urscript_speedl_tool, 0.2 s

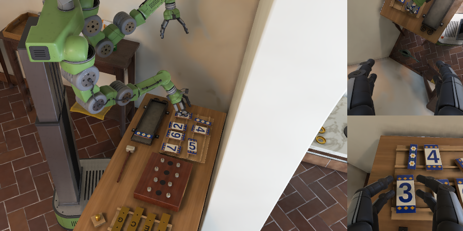R 181 1344 1378, 59 80 -12, -19 0 -98, 48, tips 18 -32 147, 18 32 147, -18 32 147, -18 -32 146. L 88 1047 1716, 21 97 -15, -96 18 -20, 126, tips 18 74 147, 18 -74 147, -18 -74 147, -18 74 147. Base. Camera 2209, 6 71 70, 100 -8 0

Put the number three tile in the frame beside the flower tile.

speedl(in_tool([-0.037, 0.004, 0.040, 0.05, 0.01, -0.02]), a=5) # right
rq_move(155) # right
set_thumb([0.000, 0.000, 0.000]) # right
set_index([0.000, 0.000, 0.000]) # right
set_middle([0.000, 0.000, 0.000]) # right
set_ring([0.000, 0.000, 0.000]) # right
speedl(in_tool([0.000, 0.000, 0.000, 0.00, 0.00, 0.00]), a=5) # left
rq_move(0) # left
set_thumb([0.000, 0.000, 0.000]) # left
set_index([0.000, 0.000, 0.000]) # left
set_middle([0.000, 0.000, 0.000]) # left
set_ring([0.000, 0.000, 0.000]) # left
set_base([0.000, 0.000, 0.00])
